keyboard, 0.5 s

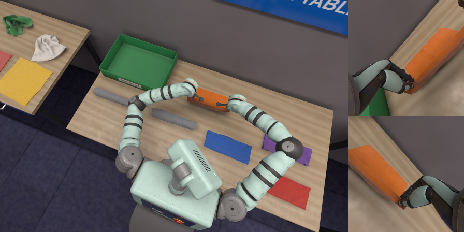R 303 1014 418, -8 98 -19, 37 21 90, 0, tips 12 32 105, 15 43 106, 3 42 106. L 105 1012 493, -8 98 -19, -38 -20 -90, 0, tips 13 -33 104, 22 -39 105, 3 -42 105. Base. Camera 1122, 0 94 34, 100 0 0

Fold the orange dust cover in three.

R> d19 f2 w48 k9 j4 L> d20 f2 w48 k9 j4
